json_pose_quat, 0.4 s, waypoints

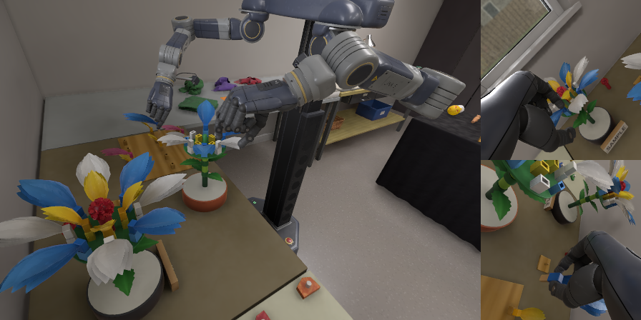R 552 -59 239, 33 -14 -93, 29 96 -4, 3, tips 15 33 124, 16 57 125, 7 45 63, -10 42 56, -22 42 51. L 523 379 405, 31 -15 -94, -85 41 -35, 19, tips 15 -23 125, 15 -71 126, 7 -44 75, -10 -40 66, -21 -39 59. Base. Camera 737 711 625, -48 -67 -57, -84 53 9
{"right": {"position": [0.552, -0.059, 0.239], "rotation": [0.176, 0.141, 0.973, -0.047], "gripper": 0.003, "thumb": [0.015, 0.033, 0.124], "index": [0.016, 0.057, 0.125], "middle": [0.007, 0.045, 0.063], "ring": [-0.010, 0.042, 0.056], "little": [-0.022, 0.042, 0.051]}, "left": {"position": [0.523, 0.379, 0.405], "rotation": [0.093, -0.523, 0.834, -0.149], "gripper": 0.019, "thumb": [0.015, -0.023, 0.125], "index": [0.015, -0.071, 0.126], "middle": [0.007, -0.044, 0.075], "ring": [-0.010, -0.040, 0.066], "little": [-0.021, -0.039, 0.059]}, "base": [0.000, 0.000, 0.000]}

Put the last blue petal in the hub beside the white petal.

{"right": {"position": [0.515, 0.070, 0.310], "rotation": [0.188, 0.216, 0.955, -0.076], "gripper": 0.000, "thumb": [0.016, 0.040, 0.122], "index": [0.017, 0.050, 0.123], "middle": [0.007, 0.044, 0.063], "little": [-0.021, 0.042, 0.051]}, "left": {"index": [0.015, -0.070, 0.126]}}
